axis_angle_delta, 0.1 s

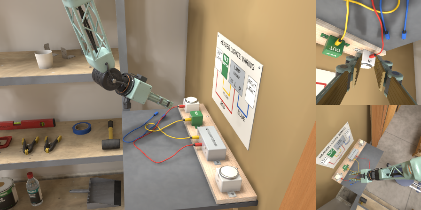R 868 546 107, 70 43 -57, -53 85 -2, 32. Camera 694 -598 689, 11 88 -46, 99 -12 0

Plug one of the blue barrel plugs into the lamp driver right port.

position: -1.4 1.7 -1.0; rotation: 0.10 0.03 0.99 10.6; gripper: 2.0
